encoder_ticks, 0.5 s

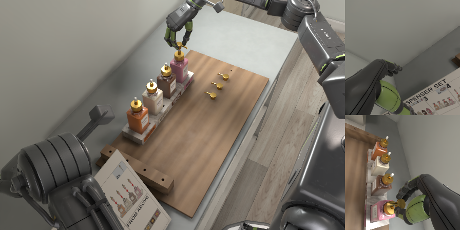R joints 98 51 -91 62 119 -70 -49, 593 -323 207, 1 0 -100, 55 83 1, 16, tips 15 31 124, 24 60 125, 6 64 125, -10 43 56, -22 42 51. L joints -13 125 36 95 112 -70 25, 467 354 411, 0 0 -100, -100 0 0, 96, tips 15 12 123, 21 -106 124, 4 -106 125, -13 -107 122, -28 -104 102. Torso joints 442. Base. Camera 158 455 920, 32 -54 -78, -86 -51 -1
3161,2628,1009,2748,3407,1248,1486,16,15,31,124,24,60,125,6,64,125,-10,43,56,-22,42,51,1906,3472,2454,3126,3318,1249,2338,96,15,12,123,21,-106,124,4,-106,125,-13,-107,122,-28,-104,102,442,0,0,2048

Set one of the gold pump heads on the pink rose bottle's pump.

3154,2632,1011,2752,3405,1252,1483,2,16,43,120,22,55,123,6,56,122,-10,43,56,-22,42,51,1906,3472,2454,3127,3318,1249,2338,96,15,12,123,21,-106,124,4,-106,125,-13,-107,122,-28,-104,102,442,0,0,2048
